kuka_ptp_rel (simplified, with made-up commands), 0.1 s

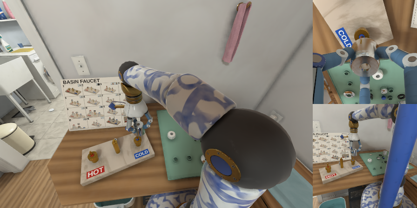R joints -5 1 23 99 0 80 66, 385 171 161, 0 0 -100, 79 -62 0, 42, tips 0 -28 146, 25 14 146, -26 15 146. Torso joints 374. Base. Camera 25 139 570, 77 -11 -62, -14 -99 0

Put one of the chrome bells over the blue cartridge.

PTP_REL {A1 -0.25, A2 -0.15, A3 0.23, A4 0.80, A5 -0.06, A6 -1.00, A7 -0.23}
GRIP(27.2)
